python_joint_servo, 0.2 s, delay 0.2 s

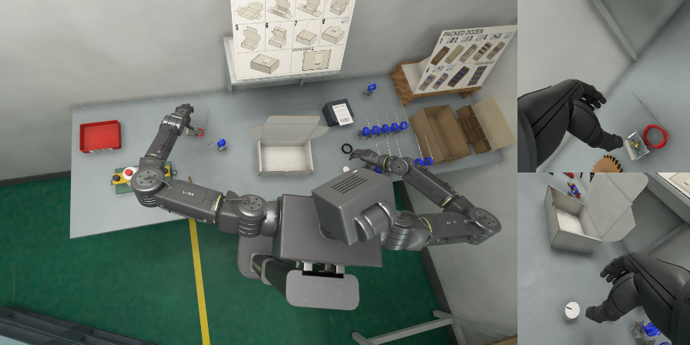R joints 41 86 -70 120 101 -27 -35, 396 -271 129, 4 13 -99, 61 78 13, 53, tips 12 6 104, 18 72 106, 3 72 105, -10 72 102, -22 73 92. L joints 55 83 -79 86 81 -20 8, 522 510 128, 16 0 -99, -99 1 -16, 58, tips 13 -4 105, 18 -75 105, 3 -75 105, -10 -76 102, -23 -77 91. Torso joints 881. Base. Camera -12 245 1133, 30 -7 -95, 8 -99 9
right.servo_j([0.723, 1.504, -1.219, 2.095, 1.762, -0.477, -0.618])
right.gripper.move(0.053)
right.move_thumb(0.012, 0.006, 0.104)
right.move_index(0.018, 0.072, 0.106)
right.move_middle(0.003, 0.072, 0.105)
right.move_ring(-0.010, 0.072, 0.102)
right.move_little(-0.022, 0.073, 0.092)
left.servo_j([0.960, 1.441, -1.376, 1.501, 1.407, -0.350, 0.142])
left.gripper.move(0.058)
left.move_thumb(0.013, -0.004, 0.105)
left.move_index(0.018, -0.075, 0.105)
left.move_middle(0.003, -0.075, 0.105)
left.move_ring(-0.010, -0.076, 0.102)
left.move_little(-0.023, -0.077, 0.091)
torso.move(0.881)
base.move(0.000, 0.000, 0.000)

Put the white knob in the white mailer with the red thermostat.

right.servo_j([0.723, 1.503, -1.218, 2.094, 1.764, -0.478, -0.619])
right.move_thumb(0.012, 0.007, 0.104)
right.move_ring(-0.010, 0.073, 0.102)
right.move_little(-0.023, 0.076, 0.091)
left.servo_j([0.889, 1.364, -1.399, 1.359, 1.575, -0.309, -0.040])
left.gripper.move(0.059)
